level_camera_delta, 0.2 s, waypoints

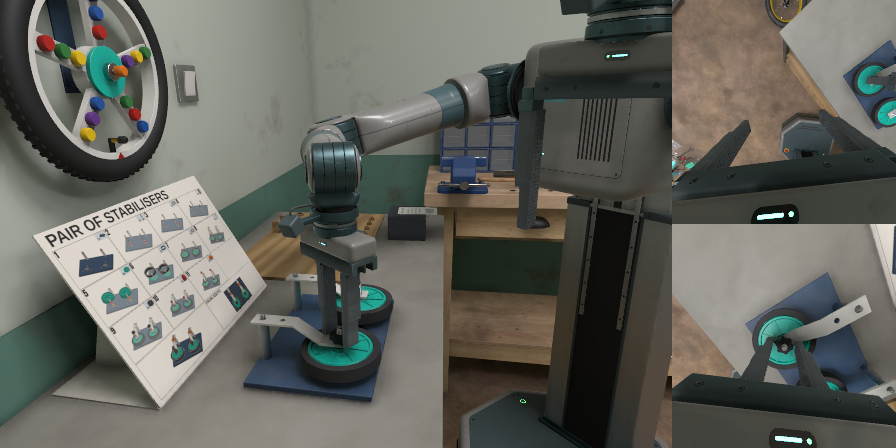R -10 367 621, 0 100 0, -61 0 79, 42. L 244 138 401, 0 100 0, -72 0 70, 128. Base. Camera 442, -1 29 96, 100 4 0

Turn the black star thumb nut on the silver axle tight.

R501500500500428500500 L500500500500500500500 B500500500
